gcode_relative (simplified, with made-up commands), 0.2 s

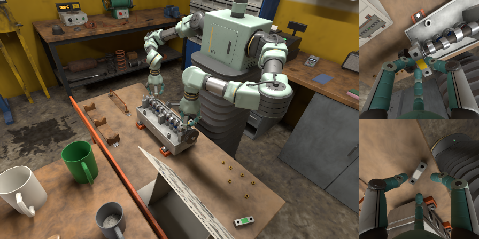R 307 -288 73, 0 0 -100, -50 87 0, 56, tips 0 -36 147, 32 18 147, -31 18 147. L 419 141 193, -1 -3 -100, 2 -100 3, 21, tips 0 22 147, 15 -9 146, -13 -10 145. Base. Camera 885 609 780, -50 -57 -65, -77 63 5

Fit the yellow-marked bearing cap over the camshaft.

T1 G91 G1 X0.0 Y0.0 Z0.0 A0.0 B0.0 C0.0 S55.9
T2 G91 G1 X-0.2 Y0.1 Z-13.2 A0.0 B0.0 C0.0 S6.0
